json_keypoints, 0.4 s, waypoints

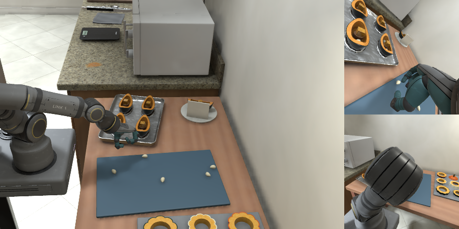R 386 -11 928, 7 -7 -99, 90 44 3, 15, tips 14 20 90, 14 58 92, 6 37 62. Base. Camera 412 -975 1746, 10 81 -58, 99 -9 5
{"arm": {"points": [377.2, -1.7, 1047.8, 370.1, -18.2, 927.9, 401.2, -3.0, 928.9], "thumb": [14.3, 20.2, 90.3], "index": [14.0, 58.3, 91.9], "middle": [5.6, 36.6, 62.3]}, "base": [0.0, 0.0, 0.000]}

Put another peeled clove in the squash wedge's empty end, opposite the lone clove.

{"arm": {"points": [342.9, -81.0, 1033.2, 329.3, -91.3, 913.2, 357.5, -71.1, 913.2], "thumb": [14.4, 20.0, 90.3], "index": [13.7, 58.3, 91.8], "middle": [5.6, 36.7, 61.5]}, "base": [-0.1, 0.0, 0.000]}
